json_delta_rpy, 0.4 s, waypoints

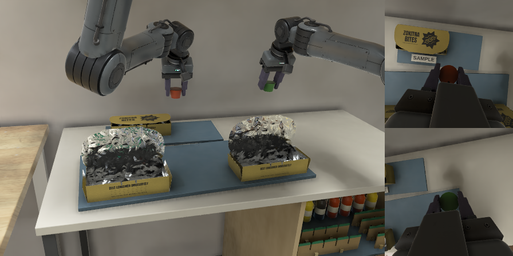R 390 -207 1076, 42 0 -91, 0 -100 0, 42. L 445 101 1055, 42 -5 -90, -13 -99 0, 42. Base. Camera -616 340 1387, 88 -25 -39, -26 -96 2

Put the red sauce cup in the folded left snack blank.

{"right": {"position": {"x": -0.2, "y": -0.1, "z": 0.1}, "rotation": {"roll": -0.1, "pitch": 0.0, "yaw": 0.0}, "grip": 0.41}, "left": {"position": {"x": -56.4, "y": 107.6, "z": 20.4}, "rotation": {"roll": 0.4, "pitch": 0.2, "yaw": 7.3}, "grip": 0.41}, "base": {"forward": -0.6, "left": 0.1, "turn_left": 0.0}}
